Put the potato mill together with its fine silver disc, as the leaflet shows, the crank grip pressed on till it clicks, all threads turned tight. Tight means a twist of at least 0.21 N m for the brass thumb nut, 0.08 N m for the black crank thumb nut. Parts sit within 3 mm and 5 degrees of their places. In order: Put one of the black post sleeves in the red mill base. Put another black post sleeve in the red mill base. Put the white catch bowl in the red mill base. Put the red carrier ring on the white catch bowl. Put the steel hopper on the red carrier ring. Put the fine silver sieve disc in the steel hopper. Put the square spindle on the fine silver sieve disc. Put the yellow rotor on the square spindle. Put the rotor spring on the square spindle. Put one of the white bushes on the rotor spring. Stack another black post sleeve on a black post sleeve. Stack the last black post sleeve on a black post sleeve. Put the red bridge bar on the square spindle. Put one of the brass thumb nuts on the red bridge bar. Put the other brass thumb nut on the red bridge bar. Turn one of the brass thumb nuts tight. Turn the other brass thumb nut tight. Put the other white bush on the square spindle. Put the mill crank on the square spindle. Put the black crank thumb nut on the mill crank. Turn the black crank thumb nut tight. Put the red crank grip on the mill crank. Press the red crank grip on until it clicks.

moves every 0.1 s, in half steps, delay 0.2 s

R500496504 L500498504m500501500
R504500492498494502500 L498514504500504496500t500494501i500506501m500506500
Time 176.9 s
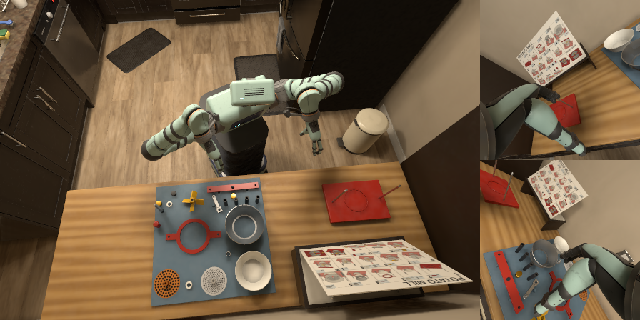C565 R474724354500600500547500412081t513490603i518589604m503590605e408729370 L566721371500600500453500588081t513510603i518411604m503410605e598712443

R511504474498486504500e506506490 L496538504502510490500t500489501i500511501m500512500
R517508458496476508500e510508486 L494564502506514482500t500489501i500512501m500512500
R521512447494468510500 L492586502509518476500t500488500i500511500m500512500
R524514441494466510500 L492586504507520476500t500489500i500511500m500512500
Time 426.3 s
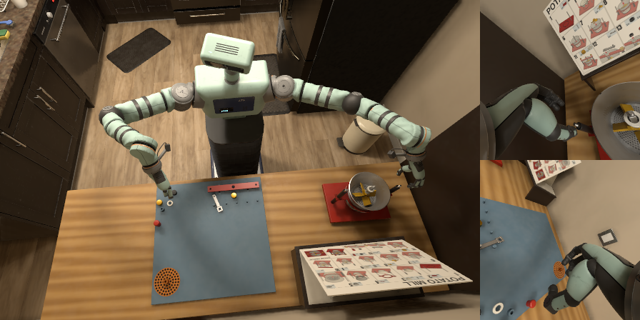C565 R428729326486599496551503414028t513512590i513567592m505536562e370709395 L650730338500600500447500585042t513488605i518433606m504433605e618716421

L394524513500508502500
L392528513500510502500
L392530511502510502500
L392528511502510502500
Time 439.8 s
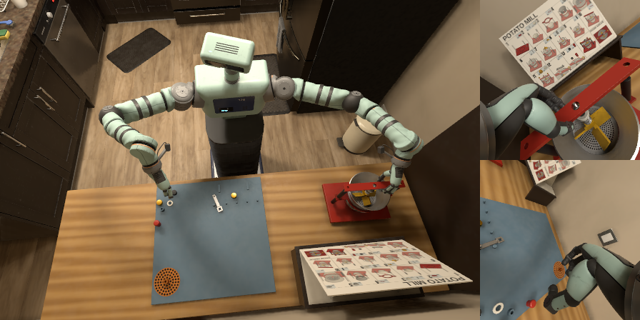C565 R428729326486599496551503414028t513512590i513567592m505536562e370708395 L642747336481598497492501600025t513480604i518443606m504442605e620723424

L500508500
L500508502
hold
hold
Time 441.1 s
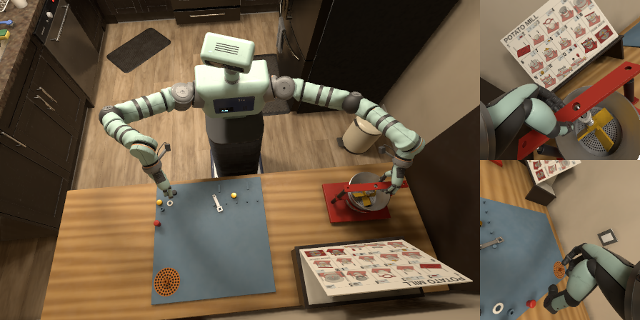C565 R428729326486599496551503414028t513512590i513567592m505536562e370708395 L642745336481598497492501600025t512480604i518443606m504442605e619723423

L496488508500492494500
L494486510498492494500
L494486510498494494500
hold
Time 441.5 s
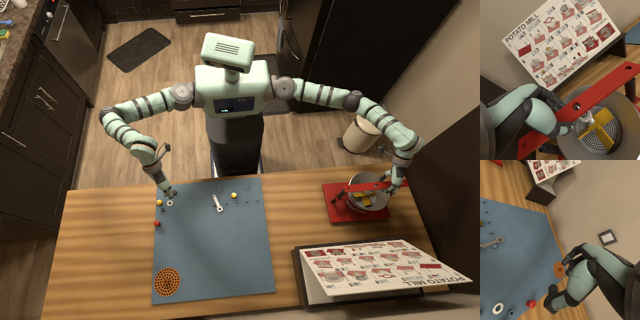C565 R428729326486599496551503414028t513512590i513567592m505536562e370708395 L642744336485599497488501599025t512480604i518443606m504442605e620721426

hold
hold
hold
L498496504498502506500
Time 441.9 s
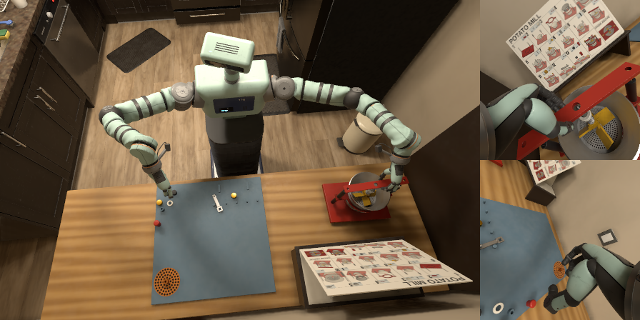C565 R428729326486599496551503414028t513512590i513567592m505536562e370708395 L642743337487599496486502599025t512480604i518443606m504442605e621721427

L498496502498504512500
L500496502500506514500
L500496500500506512500
L498498500500504508500
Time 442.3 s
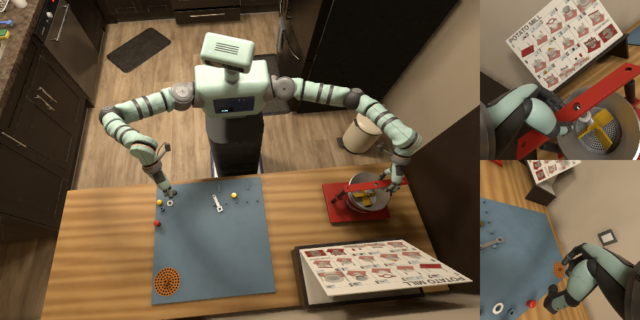C565 R428729326486599496551503414028t513512590i513567592m505536562e370708395 L642743337481598496488502599025t512480604i518443606m504442605e620722425

hold
hold
Lt504480494i499515495m500505499
hold
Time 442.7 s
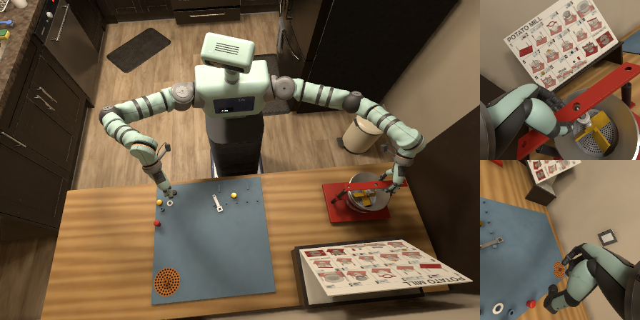C565 R428729326486599496551503414028t513512590i513567592m505536562e370708395 L642743337476597496491501600025t512480604i518443606m504442605e620722424

L498502504500500498500
L498508504502500498500
L498506504
L498504504
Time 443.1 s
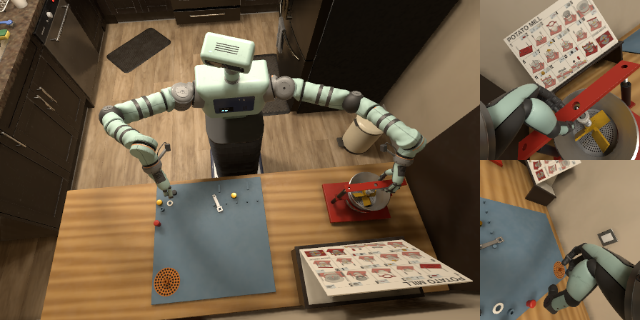C565 R428729326486599496551503414028t513512590i513567592m505536562e370708395 L642745337477597497491501600025t514480604i517443606m503443605e620723424

L498502504
L498502504t501480494
L498500502
L498498502
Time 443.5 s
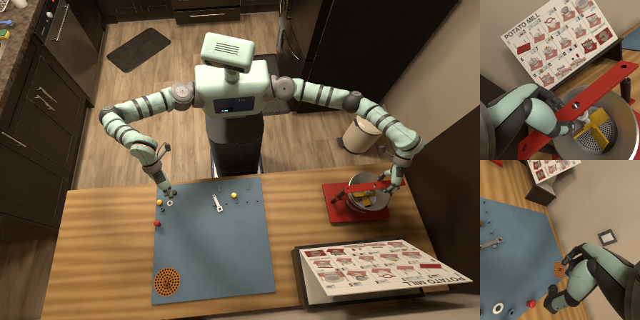C565 R428729326486599496551503414028t513512590i513567592m505536562e370708395 L642746337477597497491501600025t514480604i517443606m503443605e620723425

hold
hold
L498498500500504496500
L498498496500506494500
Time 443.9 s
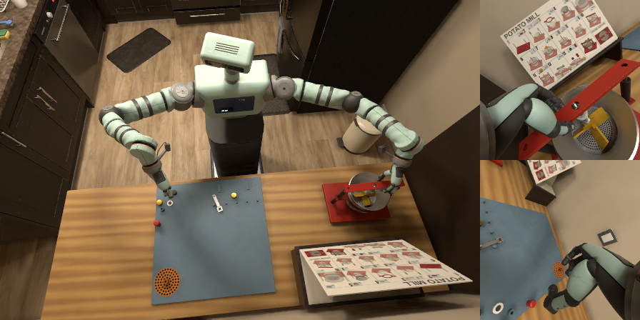C565 R428729326486599496551503414028t513512590i513567592m505536562e370708395 L642746337477597497491501600025t514480604i517443606m503443605e620723425

L498500496500506496500
L498502496500506498500
L500504498
L500508502t500480494
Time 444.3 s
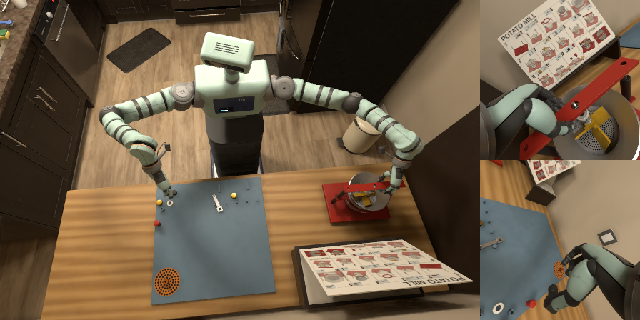C565 R428729326486599496551503414028t513512590i513567592m505536562e370708395 L642747336480598498495501600024t514480604i517443606m503443605e619724422

L500508502500500498500
hold
hold
hold
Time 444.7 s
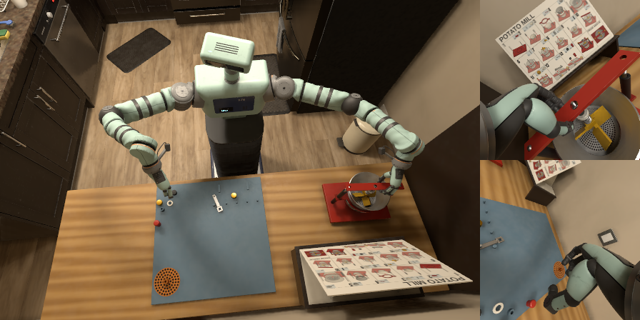C565 R428729326486599496551503414028t513512590i513567592m505536562e370708395 L642747336481598498495501600024t513480604i517443606m503442605e619724422

L500496502
L500490502
L498484502
L498480504
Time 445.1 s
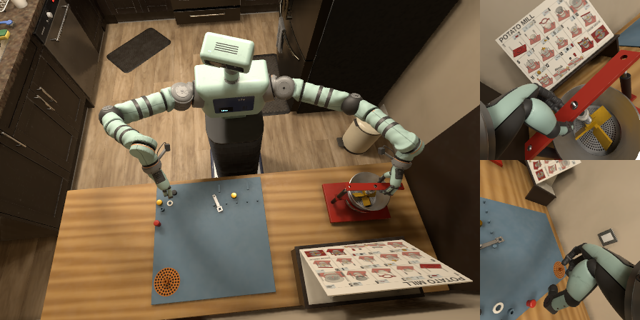C565 R428730326486599496551503414028t513512590i513567592m505536562e370709395 L642747336481598498495501600025t513480604i517443606m503442605e619724422

hold
L496490504
hold
hold
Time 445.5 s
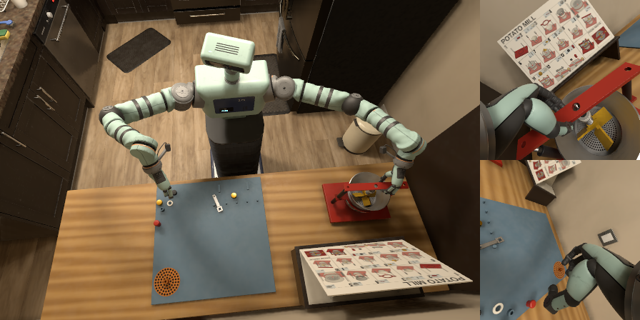C565 R428729326486599496551503414028t513512590i513567592m505536562e370708395 L642745336481598498496501600025t512480604i517443606m503442605e619723422

L498492504500494498500
L496488508500490496500
L496486510502488494500
L496488510502490496500
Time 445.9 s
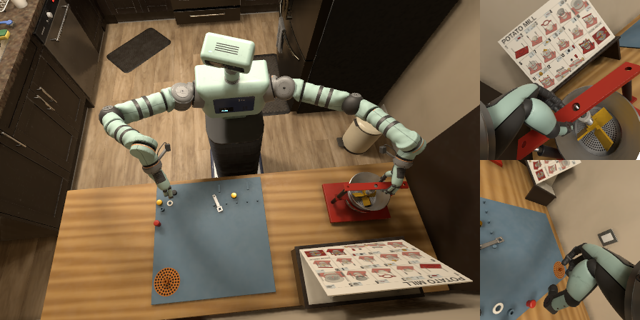C565 R428729326486599496551503414028t513512590i513567592m505536562e370708395 L642744336482598498492501600025t512480604i517443606m503442605e620722424

L496490506500494498500
hold
hold
L498496502500502504500
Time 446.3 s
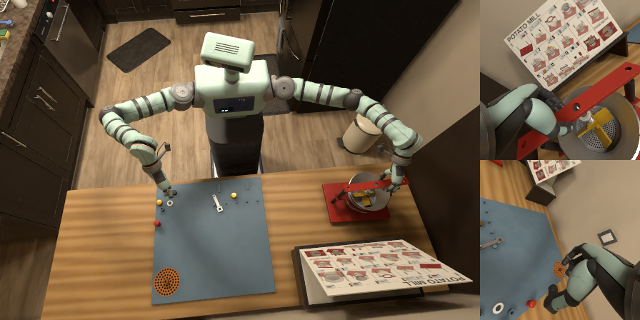C565 R428729326486599496551503414028t513512590i513567592m505536562e370708395 L642743337485599498487500599025t512480604i517443606m503442605e620721426

L498496502498504508500
L498498502498504510500
L498498502500506510500t503481495m500506498
hold
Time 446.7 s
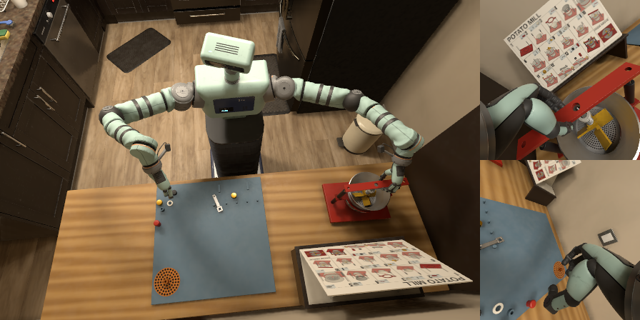C565 R428729326486599496551503414028t513512590i513567592m505536562e370708395 L642743337480598497489500599025t512480604i517443606m503442605e620722424

hold
hold
hold
L500496498500502502500
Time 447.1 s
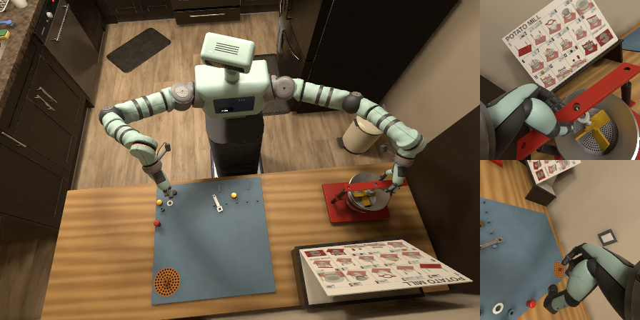C565 R428729326486599496551503414028t513512590i513567592m505536562e370708395 L642743337478597498491500600025t512480605i517443606m503443605e619722423

L502496494500504504500
L500496496
hold
hold
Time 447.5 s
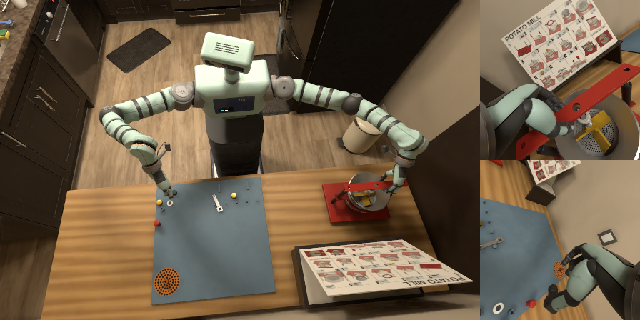C565 R428729326486599496551503414028t513512590i513567592m505536562e370708395 L642743335476597498492500600025t512480605i517443606m503443605e618722420

hold
hold
L498502504500500502500
L498508502500500504500
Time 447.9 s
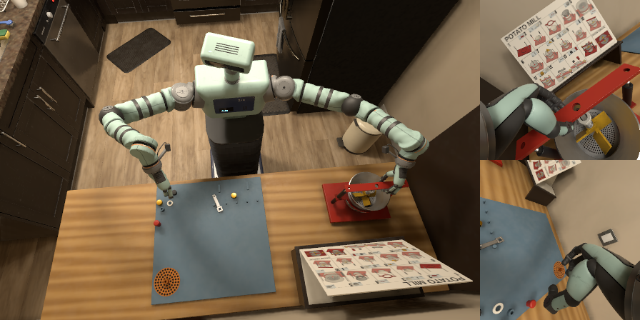C565 R428729326486599496551503414028t513512590i513567592m505536562e370708395 L642743335476597498492500600025t512480605i517443606m503443605e618722420

L498508502500500504500
L498506504
L498504504
L498502504
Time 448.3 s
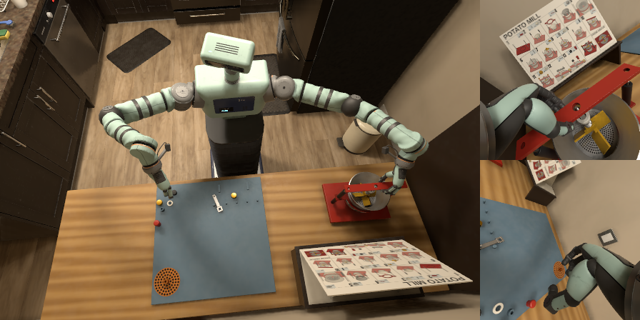C565 R428729326486599496551503414028t513512590i513567592m505536562e370708395 L642746335474596499492499600025t512480605i517443606m503443605e618724420

L498500502
hold
hold
hold
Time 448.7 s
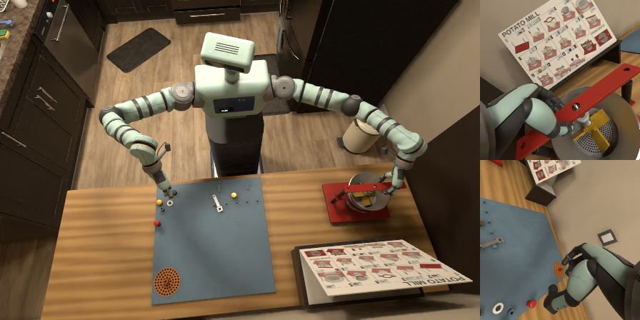C565 R428729326486599496551503414028t513512590i513567592m505536562e370708395 L642747335474596499492499600025t512480605i517443606m503443605e618724420

L496498504
L496500506500500498500
L496500504
L498502504
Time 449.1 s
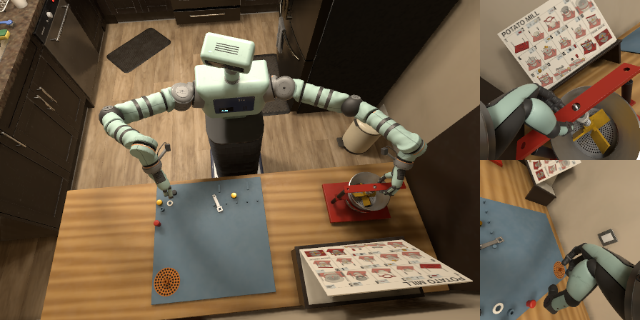C565 R428729326486599496551503414028t513512590i513567592m505536562e370708395 L642747336474597499492499600025t512480605i517443606m503443605e619724421

hold
hold
hold
L498498502
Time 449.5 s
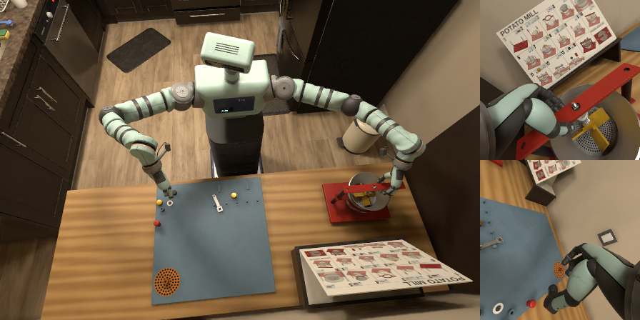C565 R428729326486599496551503414028t513512590i513567592m505536562e370708395 L642748336475597499492499600025t512480605i517443606m503443605e619725421

L498502502
L496504502
L496504502
L498502504
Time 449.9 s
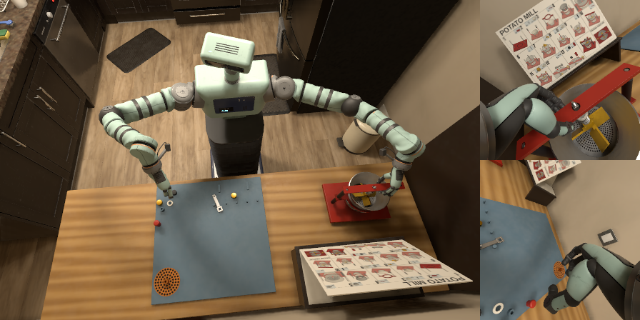C565 R428729326486599496551503414028t513512590i513567592m505536562e370708395 L642749335475597499492499600025t512480605i517443606m503443605e619725421

L498502504
hold
L498498502
hold
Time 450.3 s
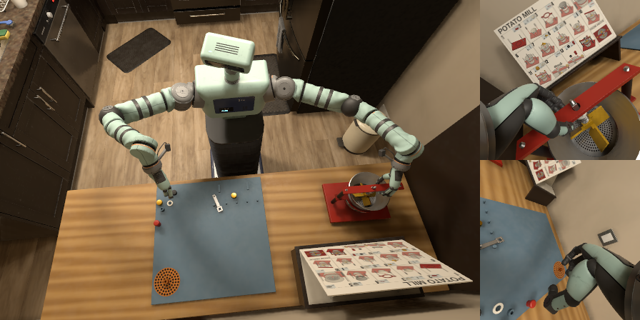C565 R428729326486599496551503414028t513512590i513567592m505536562e370708395 L642751336475597499492499600025t512480605i517443606m503443605e619726422

hold
L498498504
L498500504
L498502504
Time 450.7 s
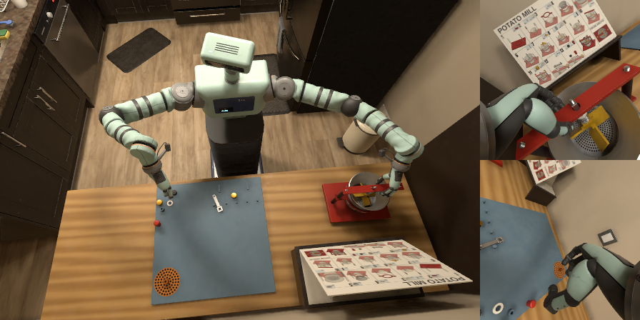C565 R428729326486599496551503414028t513512590i513567592m505536562e370708395 L642751335475597499492499600025t512480605i517443606m503443605e619726422

L498502502
hold
hold
L496498504t502484496i500510497m500504498
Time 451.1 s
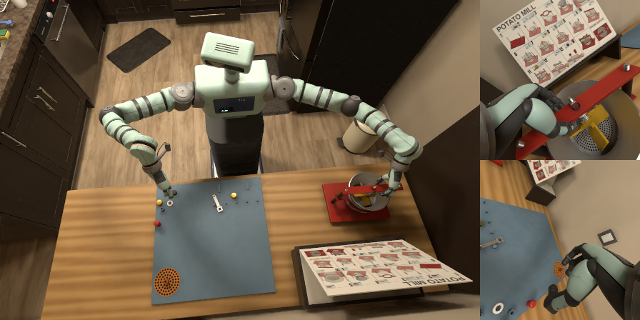C565 R428729326486599496551503414028t513512590i513567592m505536562e370708395 L642752335475597499492499600025t512480605i517443606m503443605e619726422

Lt501495499i500504499m500501499
Lt500501500i500499500m500499500
Lt500502500i500499500m500499500
Lt500502500i500498500m500498501
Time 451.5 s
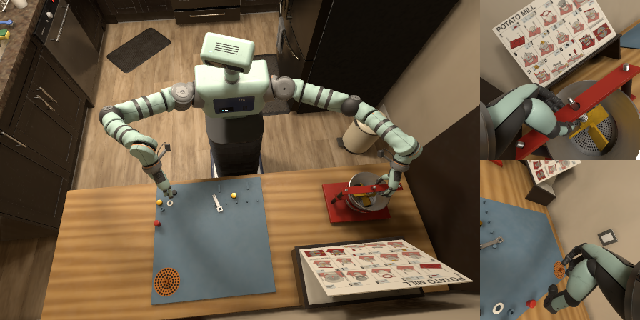C565 R428729326486599496551503414028t513512590i513567592m505536562e370708395 L642752336475597499492499600027t512481605i517442606m503442605e619727422

Lt500502500i500498500m500497500
Lt500505500i500494500m500494500
Lt500506500i500492500m500493500
hold
hold
